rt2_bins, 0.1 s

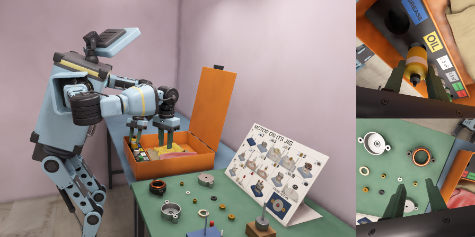R 424 -455 246, 0 -1 -100, -64 77 0, 36. L 299 -61 111, -16 -24 -96, 83 -55 0, 36. Base. Camera 291 -1415 642, 18 94 -28, 98 -17 5

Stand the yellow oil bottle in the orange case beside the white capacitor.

0 128 128 128 128 128 128 172 128 128 127 128 128 128 194 128 128 128
